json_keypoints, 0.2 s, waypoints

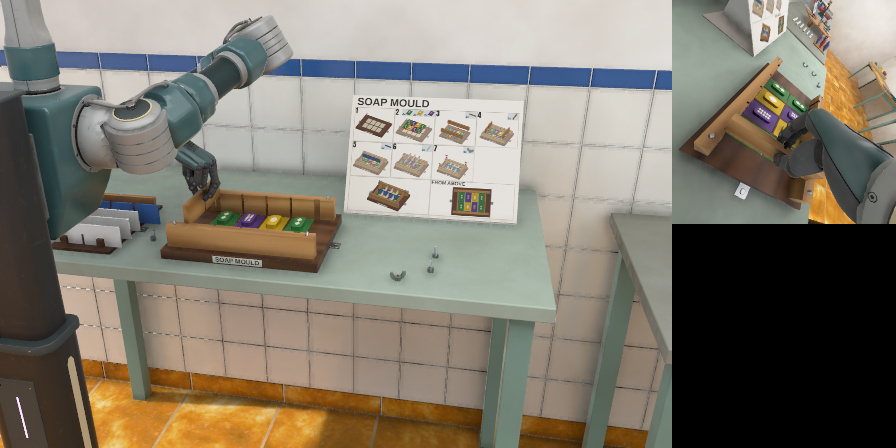R 422 -101 106, -1 1 -100, 0 -100 -1, 8, tips 15 36 124, 23 59 125, 7 59 125, -10 42 57, -22 41 51. Base. Camera -892 -689 669, 89 19 -42, 20 -98 -1
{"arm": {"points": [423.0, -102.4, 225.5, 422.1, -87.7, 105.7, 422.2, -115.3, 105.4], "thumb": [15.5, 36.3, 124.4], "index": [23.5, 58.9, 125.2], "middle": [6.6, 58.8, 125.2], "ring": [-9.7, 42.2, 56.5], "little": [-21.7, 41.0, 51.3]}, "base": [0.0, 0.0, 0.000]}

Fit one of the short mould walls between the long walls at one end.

{"arm": {"points": [422.4, -103.0, 214.1, 421.7, -91.9, 94.2, 421.9, -111.9, 94.1], "thumb": [16.4, 47.9, 120.2], "index": [22.5, 53.2, 123.3], "middle": [5.9, 52.9, 122.6], "ring": [-9.9, 41.4, 57.4], "little": [-21.3, 41.0, 51.2]}, "base": [0.3, 0.6, 0.001]}
